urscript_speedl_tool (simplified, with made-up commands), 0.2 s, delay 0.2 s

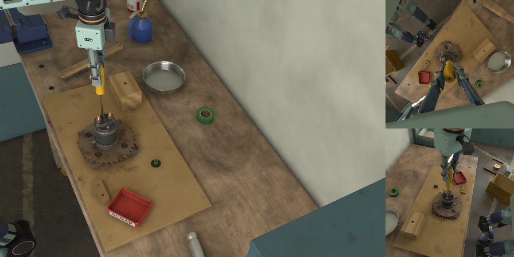R -182 835 887, 0 100 -1, 11 1 99, 26. Camera 1125, 6 76 65, 100 -8 0

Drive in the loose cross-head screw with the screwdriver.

speedl(in_tool([0.004, 0.004, 0.022, 0.00, 0.00, 0.00]), a=5)
rq_move(255)
